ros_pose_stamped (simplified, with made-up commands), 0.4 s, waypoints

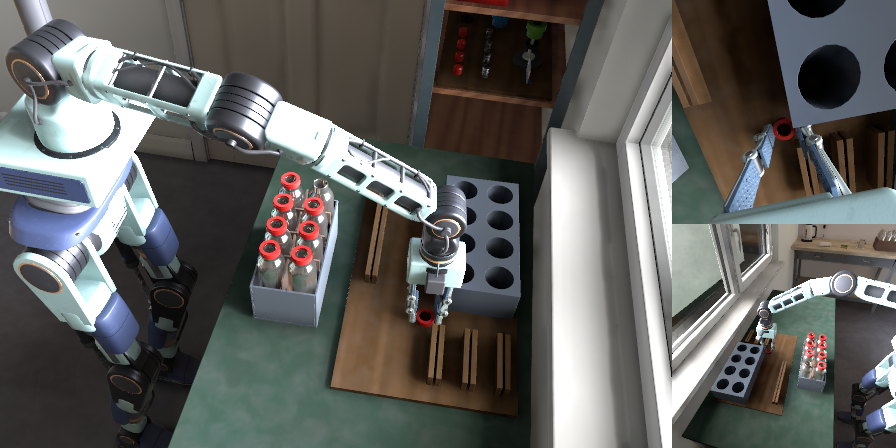R 695 -59 33, 0 0 -100, 99 11 0, 36. Base. Camera 669 -811 1101, -13 65 -75, 98 21 1
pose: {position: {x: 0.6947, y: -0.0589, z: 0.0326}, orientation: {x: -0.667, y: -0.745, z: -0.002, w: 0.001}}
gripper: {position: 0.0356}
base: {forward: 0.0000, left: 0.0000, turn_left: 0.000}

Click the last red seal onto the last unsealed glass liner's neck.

pose: {position: {x: 0.6921, y: -0.0569, z: 0.0766}, orientation: {x: -0.668, y: -0.744, z: -0.002, w: 0.000}}
gripper: {position: 0.0000}
base: {forward: 0.0000, left: -0.0001, turn_left: -0.001}
